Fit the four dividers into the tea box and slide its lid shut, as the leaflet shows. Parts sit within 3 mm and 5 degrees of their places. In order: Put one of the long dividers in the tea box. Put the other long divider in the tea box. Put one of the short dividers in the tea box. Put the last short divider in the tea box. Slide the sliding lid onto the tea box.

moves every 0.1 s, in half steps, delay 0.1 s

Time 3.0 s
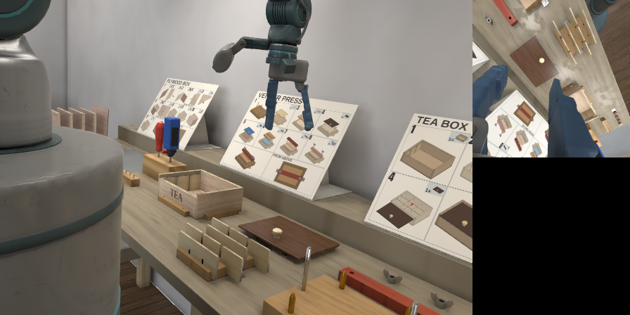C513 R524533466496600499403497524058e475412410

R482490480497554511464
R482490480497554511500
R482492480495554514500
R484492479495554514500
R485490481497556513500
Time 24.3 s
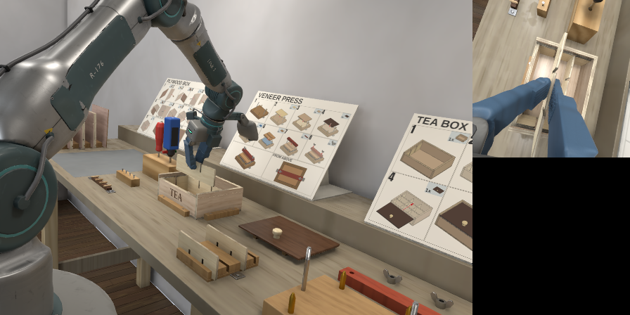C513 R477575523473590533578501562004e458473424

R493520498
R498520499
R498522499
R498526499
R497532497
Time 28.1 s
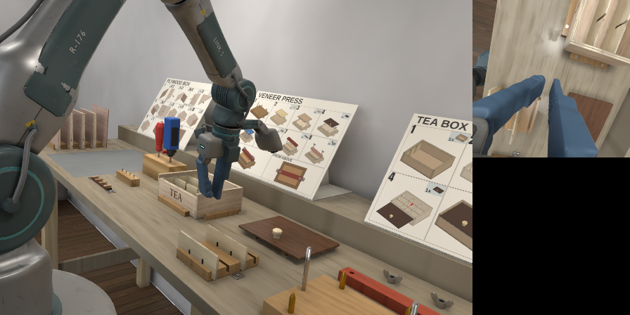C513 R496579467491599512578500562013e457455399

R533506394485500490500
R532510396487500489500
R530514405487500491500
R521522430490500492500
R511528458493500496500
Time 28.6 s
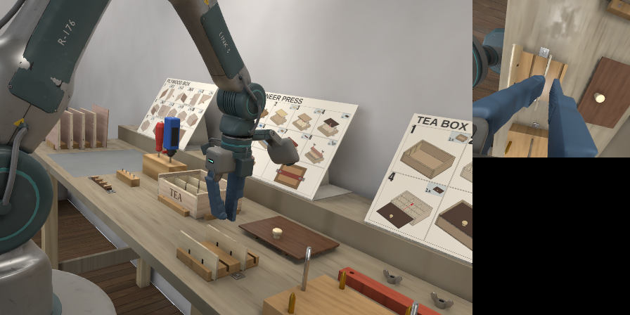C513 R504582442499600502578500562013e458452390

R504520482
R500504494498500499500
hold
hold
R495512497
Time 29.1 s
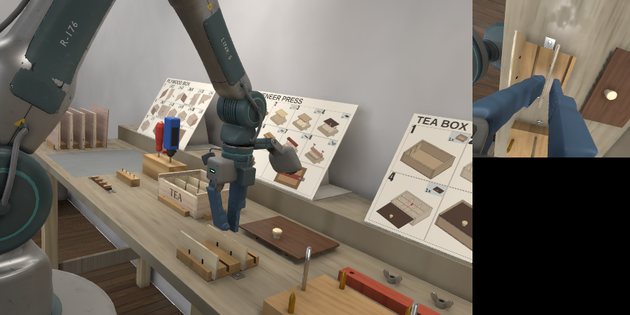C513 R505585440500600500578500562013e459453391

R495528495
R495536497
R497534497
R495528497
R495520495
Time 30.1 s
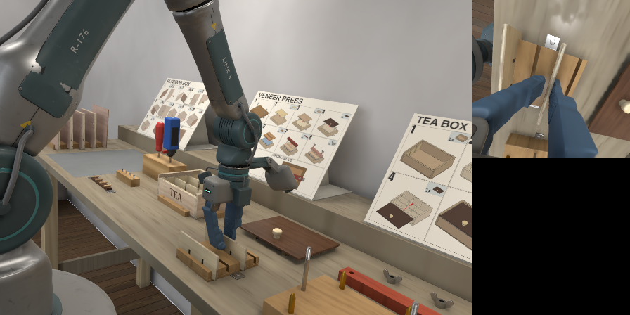C513 R503595439500600500578500562013e463456395

hold
hold
hold
hold
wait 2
R499472498
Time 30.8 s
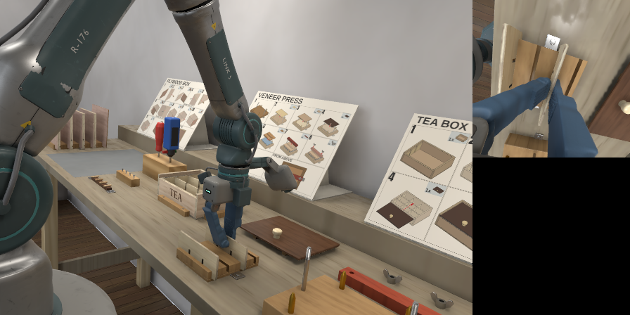C513 R503595439500600500578500563004e463456396

R498446499
R498420499
R496410507500496500500
R489420536500482500500
R479444568500468500500
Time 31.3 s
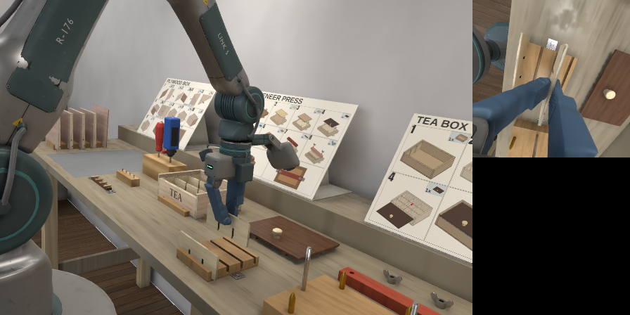C513 R503578440500600500576500565004e455450388

R473472590500458500500
R469492600500452500500
R467498602501450502500
R467498602502448501500
R467498602502448501500
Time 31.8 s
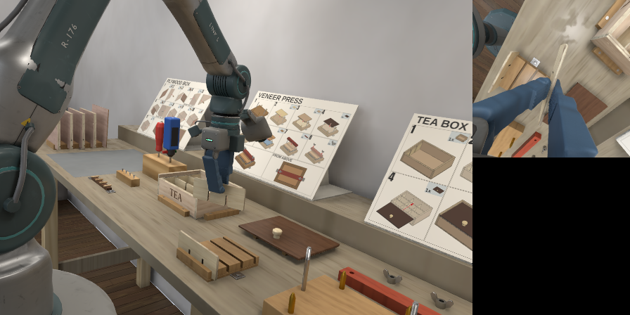C513 R496573466500600498542501591004e454456402

R467498602502450501500
R468498604502450501500
R467498602504450499500
R467498602502450499500
R469498601502450501500
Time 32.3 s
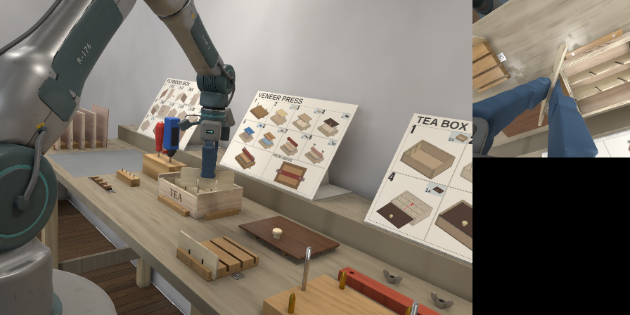C513 R488573492500600499500501600004e453464415

R470500603502450501500
R469500601502450501500
R467498600502450499500
R470500595502454499500
R478508570502466499500
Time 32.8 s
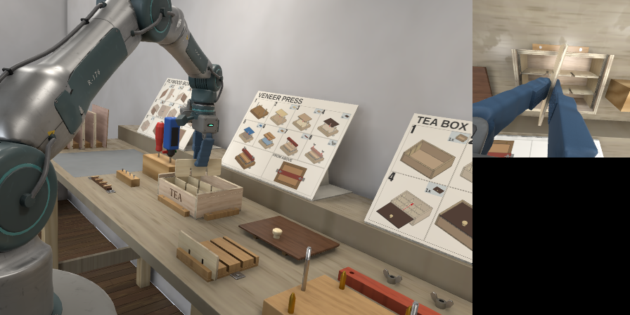C513 R480573520500600499454501589004e452481434

R487516543502478501500
R495508518502490501500
R497500503
R498498499502500499500
hold
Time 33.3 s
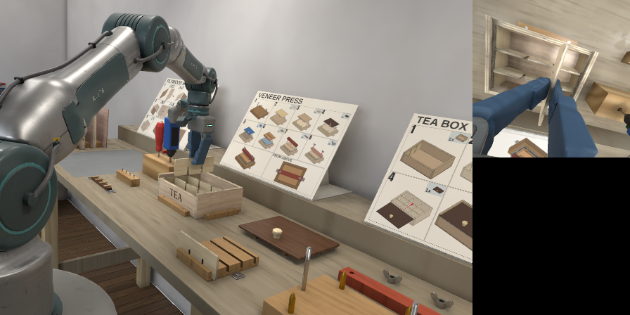C513 R477576531500600500438500578004e451492442

hold
R499506498499500502500
R499514498
R499520498
R497522497
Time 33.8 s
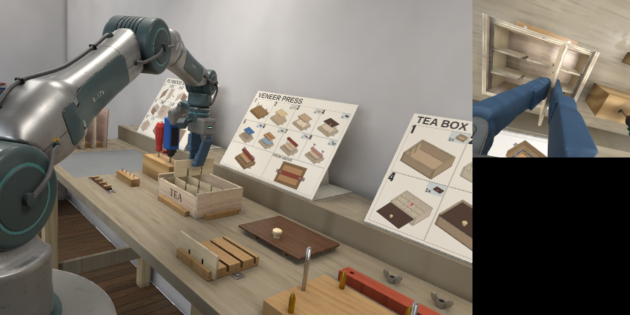C513 R477579532499600499438500578004e451494443

R497524497500500500500
R499526498
R499532498
R499538496
R499542496
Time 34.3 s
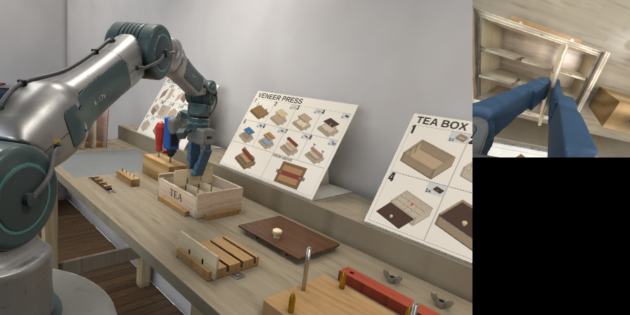C513 R477587532499600499438500578004e452497444

R499540496
R499530498
R498518499
R498506499
hold
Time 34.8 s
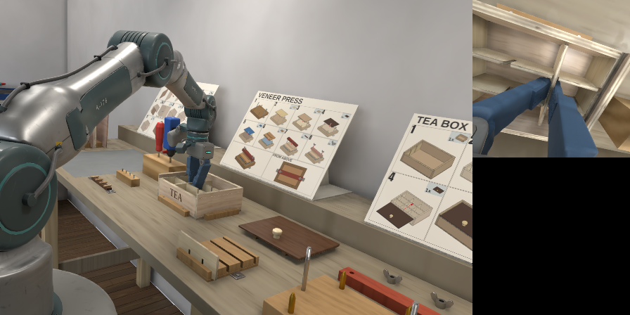C513 R477595532499600499438500578004e452500445

hold
R497502497501500502510
R497502497501500502507
hold
hold
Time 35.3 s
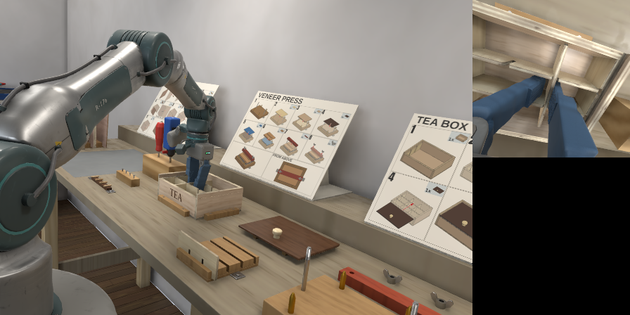C513 R477596532498600499438499578013e452500445

hold
hold
R499496498
hold
hold
hold
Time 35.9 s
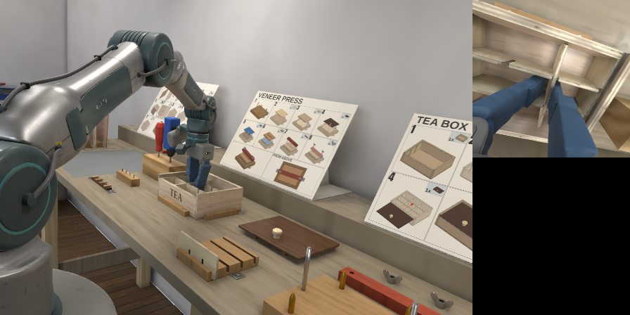C513 R477596532498600499438499578013e452500445

hold
R496494499
R494488502
R494470502
R498450499
R500424492500502500500
R503412479500508500500
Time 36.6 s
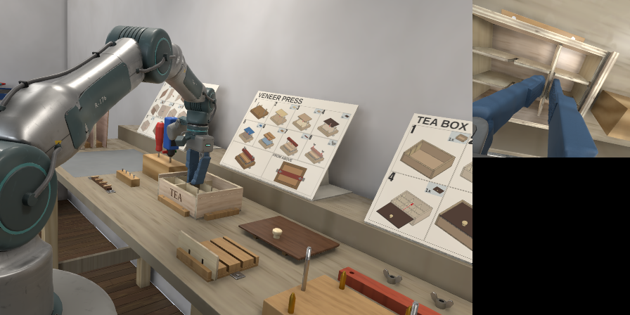C513 R476588532498600499438499578013e452498444

R504430447499522498500
R508464415498536499500
R510486400498542501500
R512496397500544500500
R514502397500544500500
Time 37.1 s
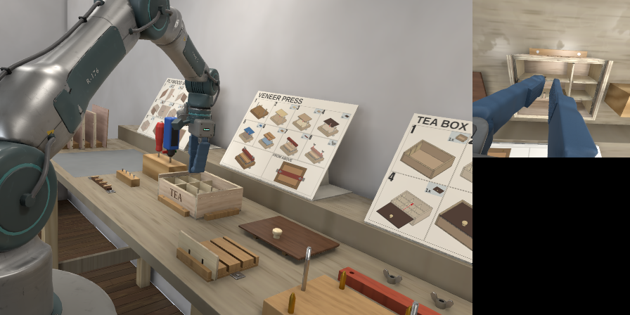C513 R479576511498600500466500594013e451474428

R511502395498544501500
R511502395498544499500
R511502395498544499500
R511502395498544499500
R512502397498544499500
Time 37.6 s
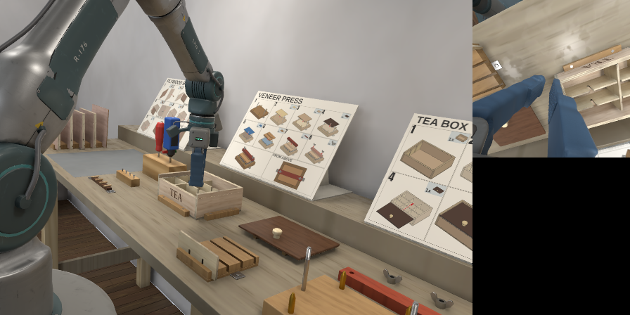C513 R483578483499600500508500600013e451460410

R512502397498542499500
R513502395498542501500
R511502395498544501500
R512502397498544499500
R512502397498544499500
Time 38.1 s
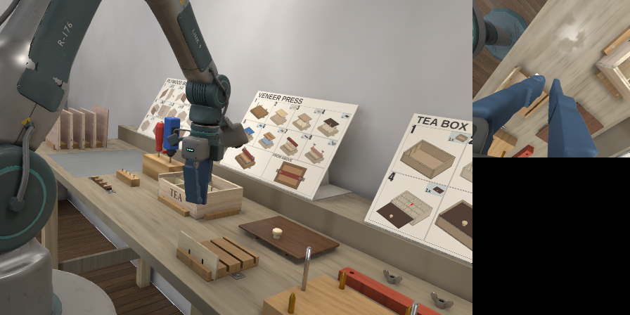C513 R486579455499600501548500588013e450451394

R512502397498544499500
R512506397498542499500
R510510406498538499500
R507520434498528499500
R504524462498516499500
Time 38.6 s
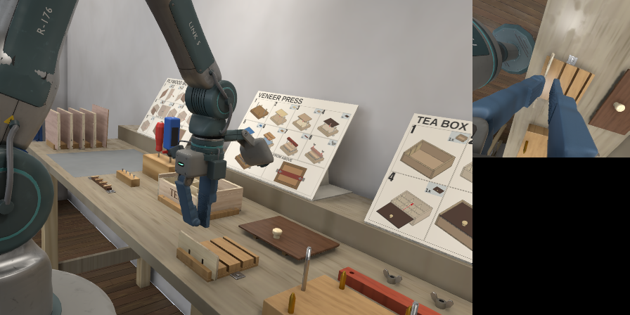C513 R490582430499600501577500564013e449447382

R502518483
hold
R497498497500500500500
hold
hold
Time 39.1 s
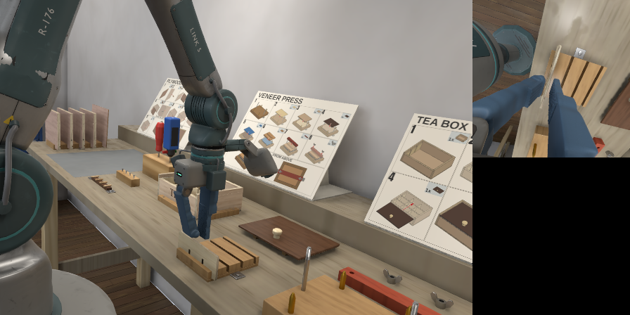C513 R490585428499600500578500562013e450447382

R500512500
R500526500
R498534501
R498534499
R495530497
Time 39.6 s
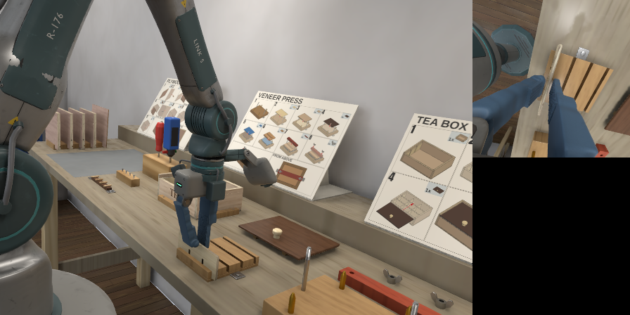C513 R490592428499600500578501562013e454450387

R495522495
R495510495
hold
hold
R498496499500500500487
hold
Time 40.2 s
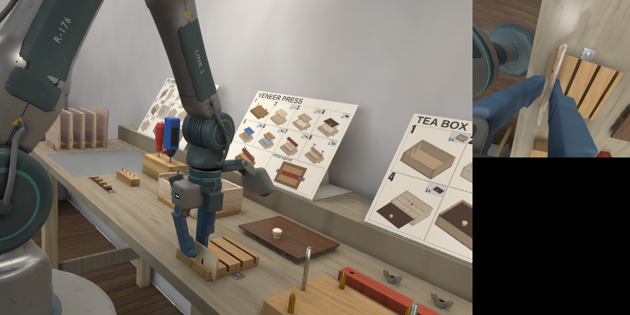C513 R489595428499600500578501562013e455451389

R499498498
hold
hold
hold
hold
hold
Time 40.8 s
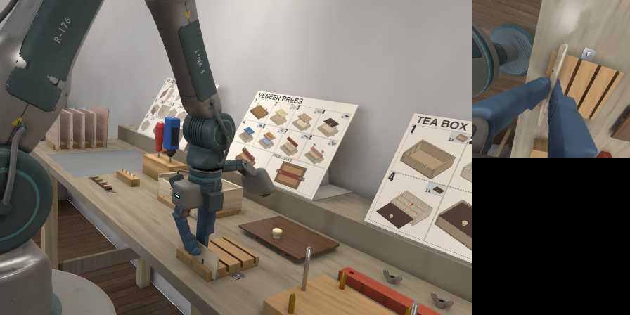C513 R490595428499600500578501562004e456451389

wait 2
R498474499
R498448499
R498424501
R497414505500496500500
R498422532500484500500
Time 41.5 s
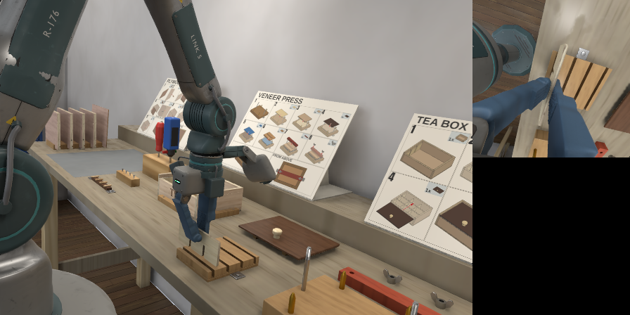C513 R489583428500600500578500563004e448446380

R496442561500470500500
R496470586498458501500
R496490599500450500500
R495498603502448501500
R494498601502448501500
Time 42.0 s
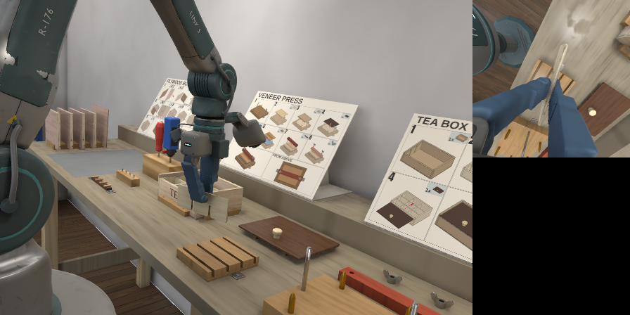C513 R489573449500600499551501586004e448449390

R494498601502448499500
R495498603502450499500
R495498603502450501500
R495500603502448501500
R495500603502448499500
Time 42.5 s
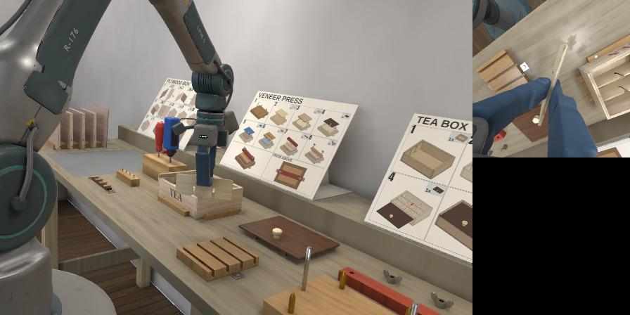C513 R488573477500600499505501600004e452459408

R494498601502450499500
R496498601502450501500
R496498601502448501500
R496500601502450499500
R494502595502454499500
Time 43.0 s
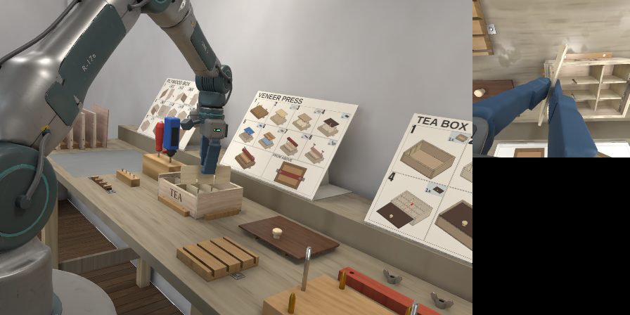C513 R487574505500600498457501590004e454474426

R496508569502466501500
R497514542502478501500
R498508517504490499500
R497502503
R498496499502500499500
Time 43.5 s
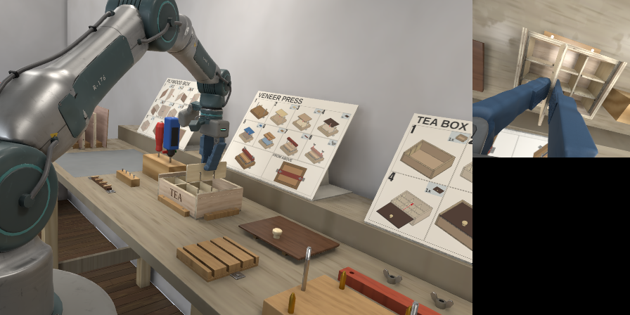C513 R487576519500600500437500578004e455483434

hold
R499500498
R499506496
R499512496
R499520496
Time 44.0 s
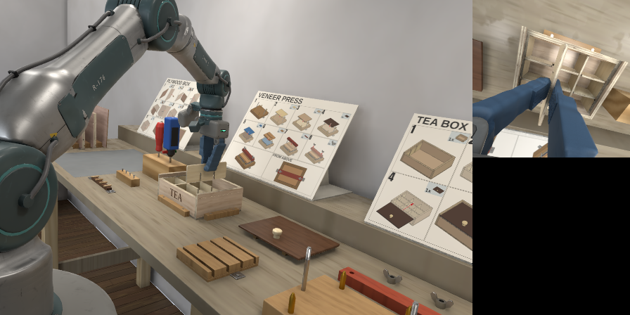C513 R487577519500600500437500578004e455483434

R499522498
R498524499
R498524499
R498532499
R498538499
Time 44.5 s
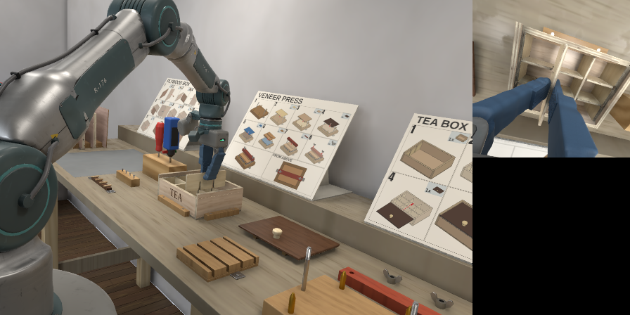C513 R487584519500600500437500578004e456485435

R497542497
R497540497
R499530498
R500516500
hold
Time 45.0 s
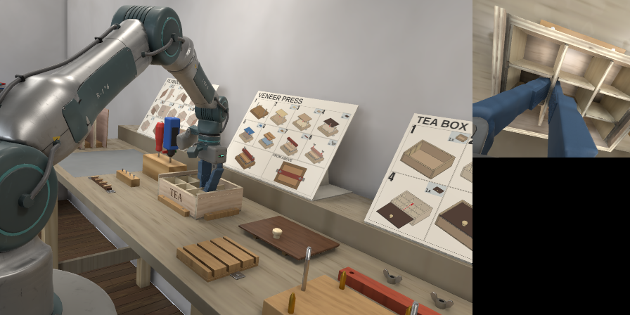C513 R487595519500600500437500578004e457489438

R497502497
R497502497500500500500
hold
R498502499500500500510
R497502497500500500507
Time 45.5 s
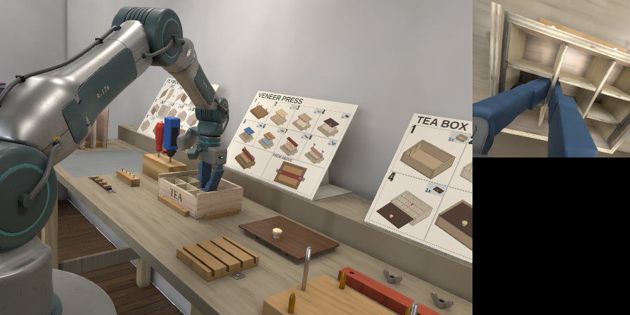C513 R487595519500600500437500578004e457490438

hold
hold
hold
hold
R499496498
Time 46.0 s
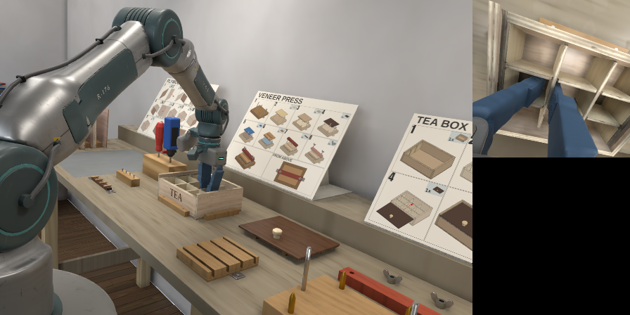C513 R487596519500600500437500578013e457490438

hold
R496494501
R495488503
R494472502
R498450499
R502424493
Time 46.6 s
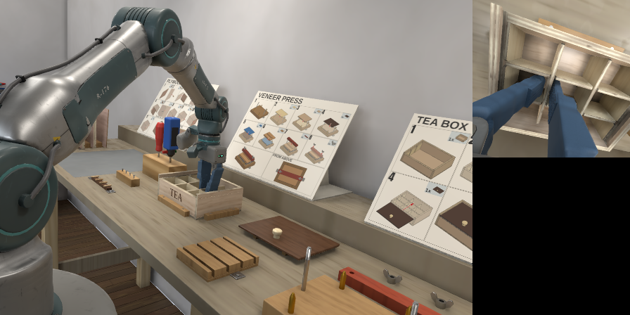C513 R486592520500600500437500578013e456488437

R508414485501500498527
R529432461505500495500
R550462439508500490500
R563486425511500487500
R564500423510500485500
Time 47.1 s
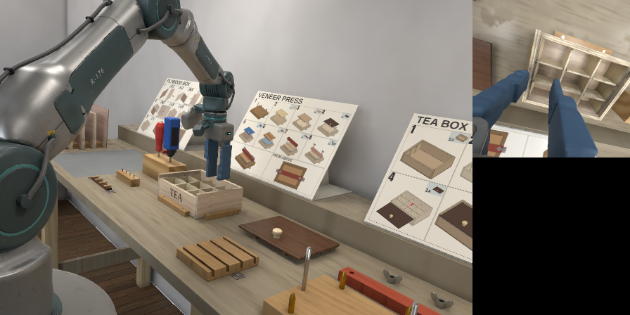C513 R495577510505600505437500578040e457473424

R566504422510502485500
R565504425510502485500
R564504423510500485500
R564504421510500485500
R564504423510500485500
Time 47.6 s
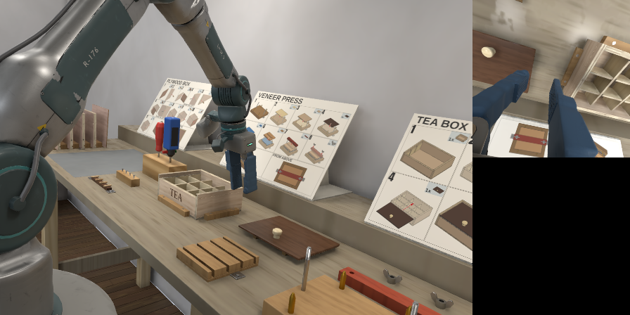C513 R513578489518597516438499578040e460462410

R564504423508500485500
R563508425509502487500
R558512431509502487500
R540522450506500490500
R519524472502500493500
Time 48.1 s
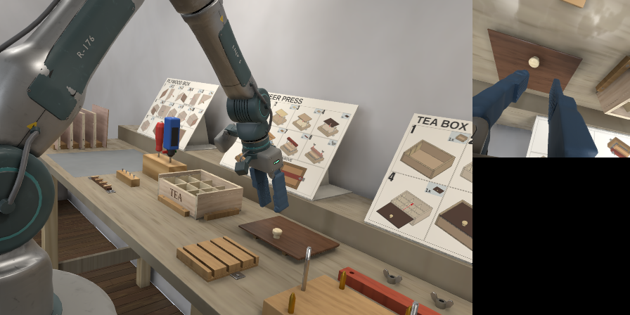C513 R530582470530592524438499578040e465459400

R507516488
hold
hold
hold
R503512505
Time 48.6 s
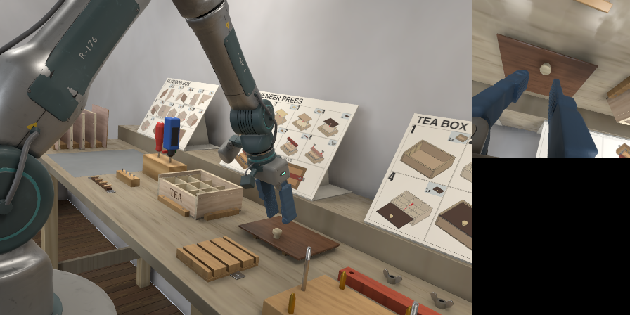C513 R532585468532592525438500578040e466459400

R511528509
R510536506
R506534500
R503528495
R504520491502500499500
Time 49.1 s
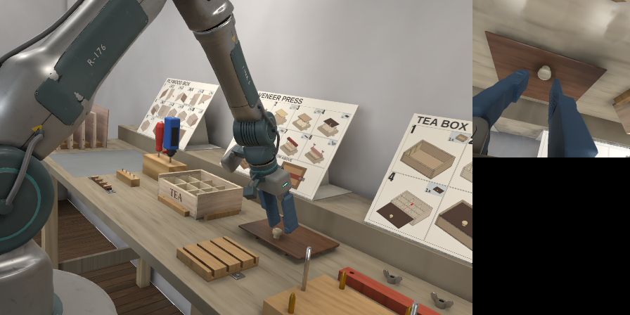C513 R534593469531592524438500579040e470465405

R502508493
R499500496
R498498499
R498498499500500500460
hold
